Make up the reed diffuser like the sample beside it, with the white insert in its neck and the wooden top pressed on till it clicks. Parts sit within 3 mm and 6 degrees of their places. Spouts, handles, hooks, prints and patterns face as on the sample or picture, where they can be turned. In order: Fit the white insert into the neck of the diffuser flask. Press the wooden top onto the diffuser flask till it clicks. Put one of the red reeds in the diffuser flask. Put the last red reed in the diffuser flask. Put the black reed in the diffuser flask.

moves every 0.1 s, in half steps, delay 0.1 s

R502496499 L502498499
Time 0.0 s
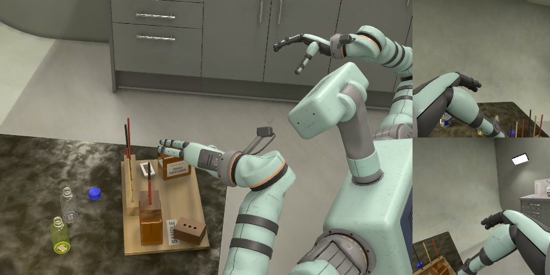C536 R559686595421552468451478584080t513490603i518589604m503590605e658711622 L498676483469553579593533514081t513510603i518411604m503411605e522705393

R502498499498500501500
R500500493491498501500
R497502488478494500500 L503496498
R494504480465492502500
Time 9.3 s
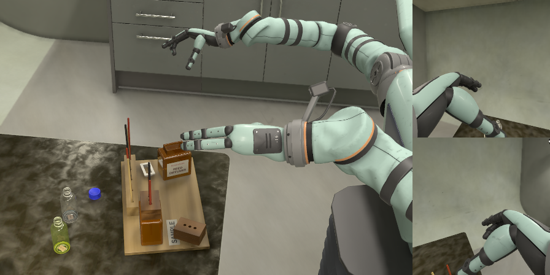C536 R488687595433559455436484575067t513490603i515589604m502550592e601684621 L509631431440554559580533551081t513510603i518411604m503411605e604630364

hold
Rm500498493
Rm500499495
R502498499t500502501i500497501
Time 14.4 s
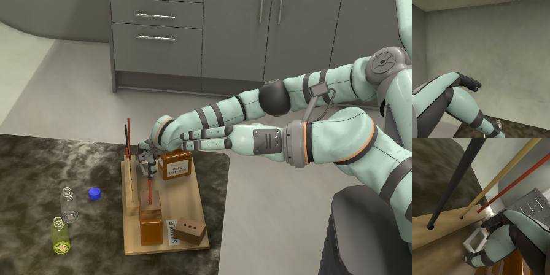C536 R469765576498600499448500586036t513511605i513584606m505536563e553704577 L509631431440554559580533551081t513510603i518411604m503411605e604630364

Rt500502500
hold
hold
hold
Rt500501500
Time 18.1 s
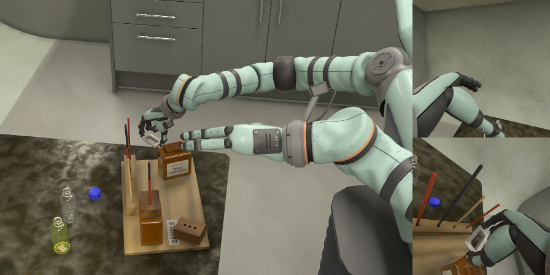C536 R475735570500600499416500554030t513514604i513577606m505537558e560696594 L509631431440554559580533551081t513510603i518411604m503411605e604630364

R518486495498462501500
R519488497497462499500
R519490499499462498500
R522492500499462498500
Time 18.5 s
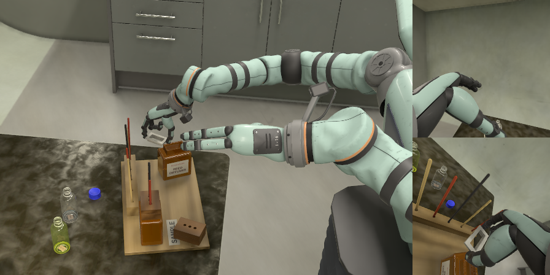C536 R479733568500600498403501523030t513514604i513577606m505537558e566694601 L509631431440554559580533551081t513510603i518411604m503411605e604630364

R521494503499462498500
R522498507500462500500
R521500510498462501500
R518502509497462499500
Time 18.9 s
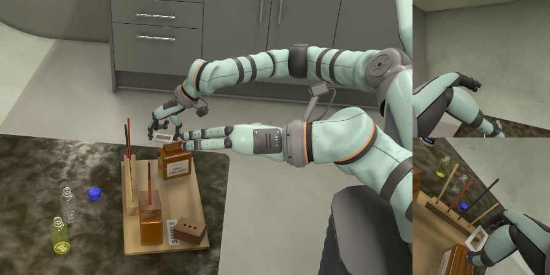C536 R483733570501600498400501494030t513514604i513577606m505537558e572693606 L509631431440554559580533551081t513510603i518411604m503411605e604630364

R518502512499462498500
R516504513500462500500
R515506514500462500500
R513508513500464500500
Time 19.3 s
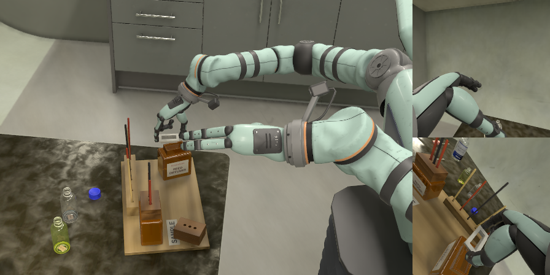C536 R486734572502600498405501469030t513514604i513577606m505537558e575692608 L509631431440554559580533551081t513510603i518411604m503411605e604630364

R512508514500468500500
R511510517499476498500
R512514514499482498500
R508516509500490500500
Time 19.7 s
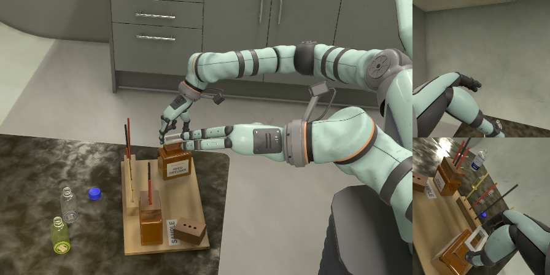C536 R489737576503600498414502448030t513514604i513577606m505537558e577693609 L509631431440554559580533551081t513510603i518411604m503411605e604630364

R505514504
R503506501
hold
hold
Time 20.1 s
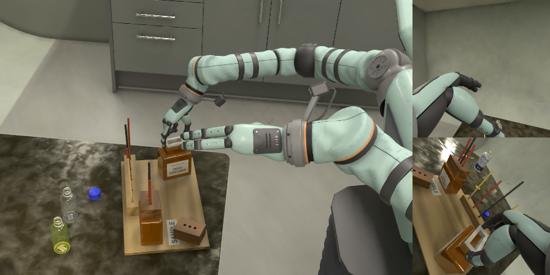C536 R489740576503600498415502447030t513514604i513577606m505537558e577694609 L509631431440554559580533551081t513510603i518411604m503411605e604630364

R503500501503500501500
R503504501504500502500
R503504501
R503502501
R503502501
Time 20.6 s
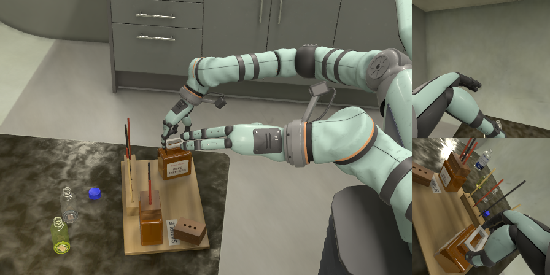C536 R489741576502600500415502447030t513514604i513577606m505537558e577695609 L509631431440554559580533551081t513510603i518411604m503411605e604630364

hold
R502500499
hold
hold
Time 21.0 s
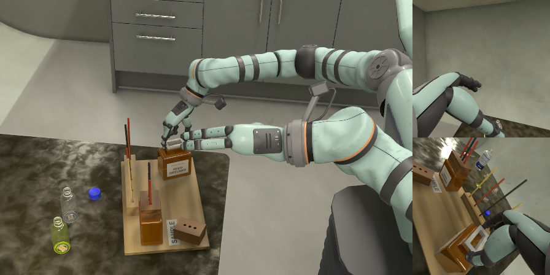C536 R489742576502600500415502447031t513513604i513578606m505537558e577695609 L509631431440554559580533551081t513510603i518411604m503411605e604630364

hold
Rt500501500i500499500
Rt501500500i500500501
Rt500499500i500501500
Rt500498500i500502500
Rt500497500i500503500
Rt500497500i500503500
Rt500489500i500505499m500500502
Rt500488501i500503500m500500503
Ri500501500m500500503
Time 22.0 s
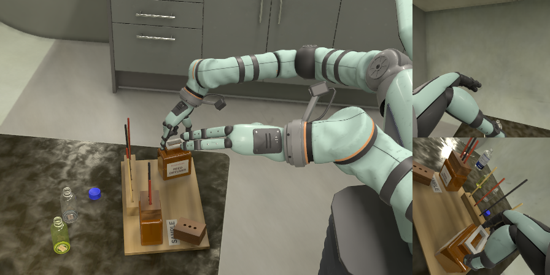C536 R489742576502600500415502447041t513506604i513583605m505536559e577695609 L509631431440554559580533551081t513510603i518411604m503411605e604630364

Rt500495500i500497500m500500502
R500496500
R498494497m500500501
R498490497
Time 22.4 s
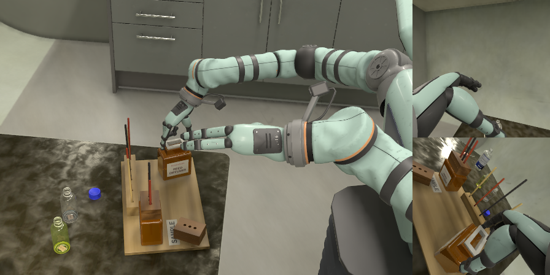C536 R489742576502600500415502447047t513498605i513581605m505536562e577695609 L509631431440554559580533551081t513510603i518411604m503411605e604630364

R498484497
R498482497
R499482498
R502484499
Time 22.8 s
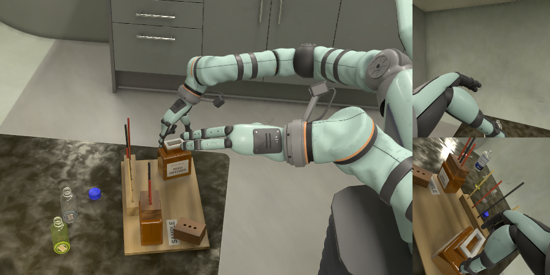C536 R488739576502600500415502447048t512498604i513581605m505536562e576694608 L509631431440554559580533551081t513510603i518411604m503411605e604630364

hold
hold
hold
R502498499501502502500t500506500i500494500
R502496499501504502500t500511500i500488500
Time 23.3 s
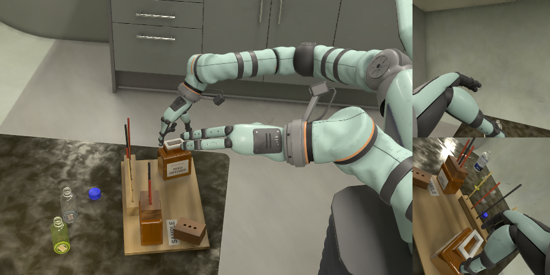C536 R488738576502600500415502448047t512498604i513581605m505536562e576694609 L509631431440554559580533551081t513510603i518411604m503411605e604630364

R503496501499504503500t500511500i500488500
R503496501499504503500t500511500i500488500
R502496499501504502500t500510500i500495500
Rt500507500i500495500
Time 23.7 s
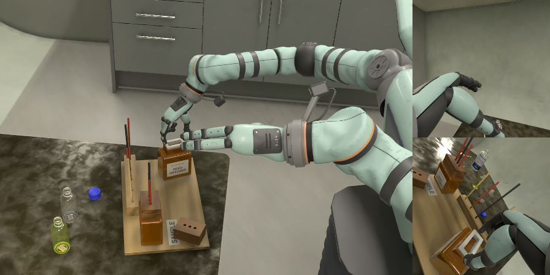C536 R488738576500600500413500450027t512512605i513566605m505536562e577694609 L509631431440554559580533551081t513510603i518411604m503411605e604630364

R502498499500502500500t500501500i500497500
R502498499500504500500i500498500
Rt501506499i501492499m500500499
Rt501502500i500499500m500500501
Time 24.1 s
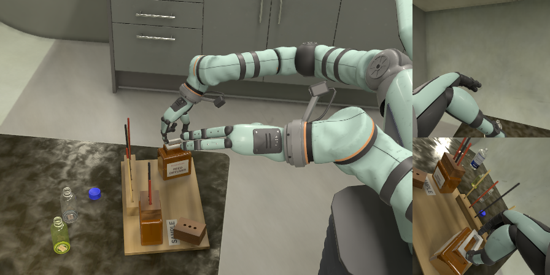C536 R488738575501600500412501452022t512515605i513562605m505536562e577694609 L509631431440554559580533551081t513510603i518411604m503411605e604630364

Rt500501500
Rm500500501
hold
R501498502498500504500
R501500502
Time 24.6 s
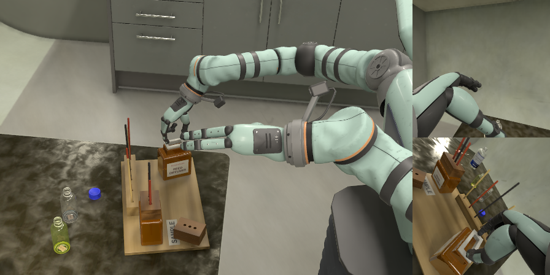C536 R488738575500600500412500452019t513517605i513561605m505536563e577694609 L509631431440554559580533551081t513510603i518411604m503411605e604630364

R501504502499500503500
R501506502
R503504501
R502506499
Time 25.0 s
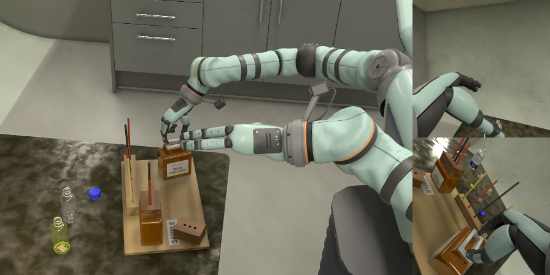C536 R487739576498600499412498452019t513517604i513561605m505536563e578695609 L509631431440554559580533551081t513510603i518411604m503411605e604630364

R502510499
R501512502
R501514502
R503514501i499501500
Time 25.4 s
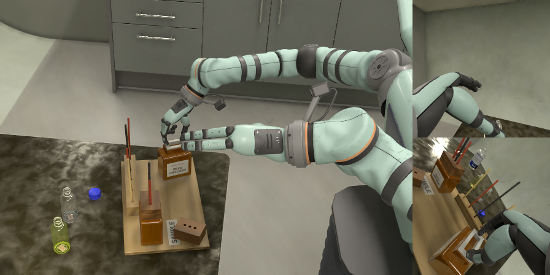C536 R487740576498600499412498452019t513517604i513561605m505536563e578695609 L509631431440554559580533551081t513510603i518411604m503411605e604630364

R501514502
hold
Rt501500500i500502500
hold
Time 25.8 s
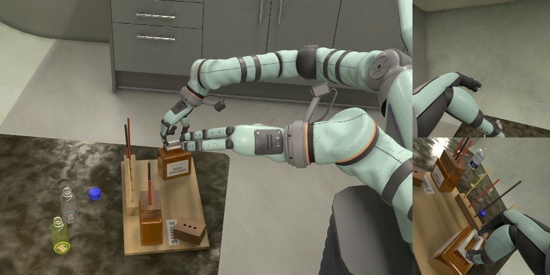C536 R487740576498600499412498452020t512516604i513561605m505536563e578696609 L509631431440554559580533551081t513510603i518411604m503411605e604630364

hold
R504512502t501501500i500502501
R504516502
Rt500505500i500496500m500500499
R503516501t501509499i501491499m500500497
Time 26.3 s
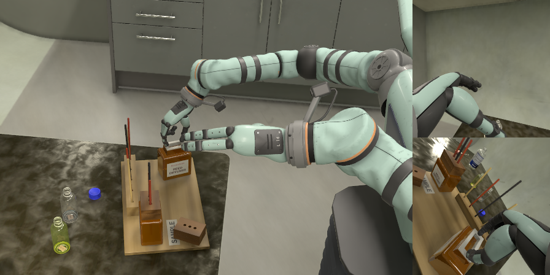C536 R488740576498600499412498452019t512517604i513562605m505536563e578696609 L510631431440553559580533551081t513510603i518411604m503411605e604630364

R501514502
R501510502t501506499i501495499m500500497
R500500500t500498501i499507501m500500502
R500488500t500497501i499508501m500500502
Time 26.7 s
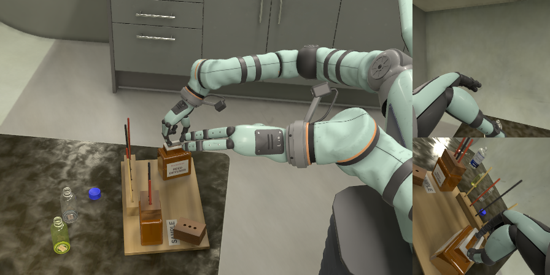C536 R488741576499600500412499452014t512519604i514556605m505536560e577695609 L509631431440554559580533551081t513510603i518411604m503411605e604630364

R500472500
R502460499m500500501
R506460498
R504468499
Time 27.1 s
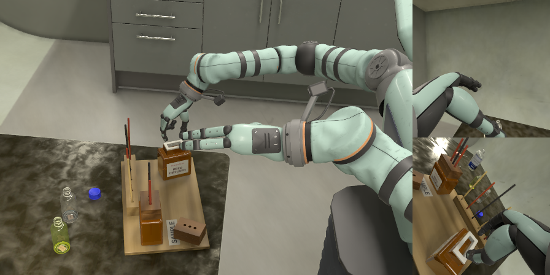C536 R487734576498600500412498452020t512516605i513562605m505536562e578692610 L509631431440554559580533551081t513510603i518411604m503411605e604630364

R502482499
Rt500501500
hold
hold
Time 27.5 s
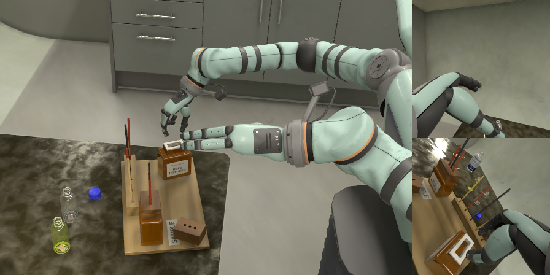C536 R487732576498600499412498452020t512517605i513562605m505536562e577691610 L509631431440554559580533551081t513510603i518411604m503411605e604630364

R503496501
Rt500497501i500504501m500500504
Rt500489501i502513501m499505519
Rt500480500i504521500m499525537
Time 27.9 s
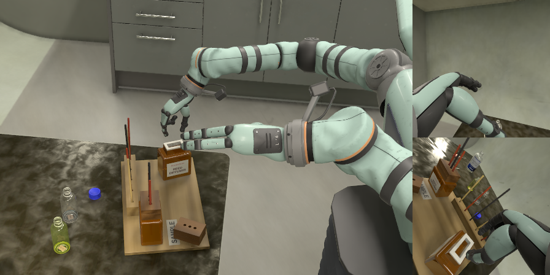C536 R488732576498600499412498452026t512513606i513567606m505536569e578691610 L509631431440554559580533551081t513510603i518411604m503411605e604630364

Rt500477498i505519499m499546537
Rt501483497i505514498m500544522
Ri504507498m502531505
Rt500496499m501514500
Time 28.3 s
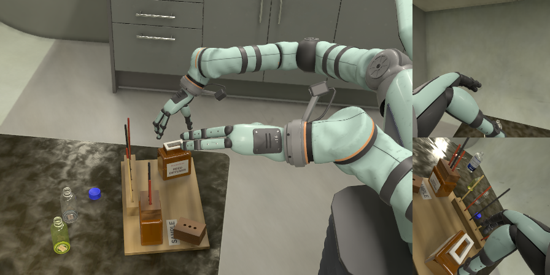C536 R487732576498600499412498452080t513491604i519588605m504583606e578691610 L509631431440554559580533551081t513510603i518411604m503411605e604630364

hold
hold
hold
R505498489498500501500t500503501i500499500m500497500
R510500476496502501500t500505501m500498500
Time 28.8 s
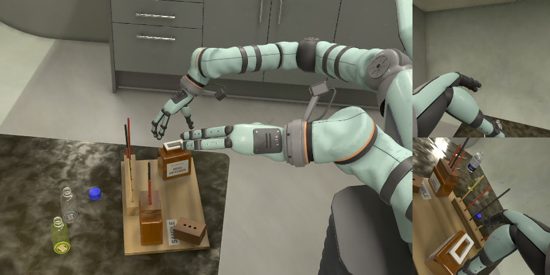C536 R488732576498600499412498452080t512489603i520586605m505589606e578691610 L509631431440554559580533551081t513510603i518411604m503411605e604630364

R515506461492508498500t500515503i500495501m500493500
R518512452487514499500t500503501i500503499m501500500
R520514450480520499500t500497500m501500500
R518516452474524498500
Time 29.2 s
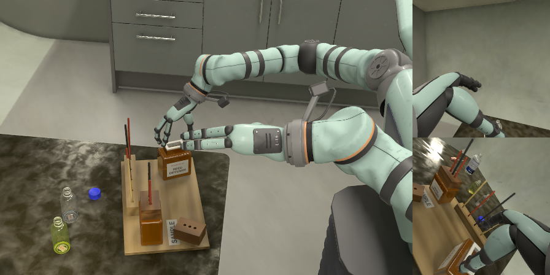C536 R491735567498600492409495460073t512498605i519580607m505585606e579694610 L509631431440554559580533551081t513510603i518411604m503411605e604630364

R517516454474526498500
R519518453474526498500
R521520452473526496500
R520520450473526496500
